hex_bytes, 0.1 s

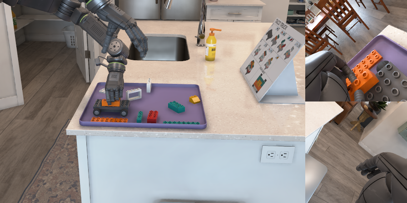R -68 249 893, 0 100 0, 99 0 -15, 81, tips 13 -10 103, 18 89 104, 3 90 105, -11 90 102, -24 88 86. L -144 543 1233, -1 100 -1, 7 1 100, 5, tips 15 -26 90, 15 -50 92, 5 -38 53, -8 -35 47, -18 -35 43. Base. Camera 588, 0 40 92, 100 -1 0

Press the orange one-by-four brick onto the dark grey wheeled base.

8008008008008008000008008008008008008008008008008008008008008008007FE80081C800800800FFF8007F3800800800800800800800800800800800800800800800800
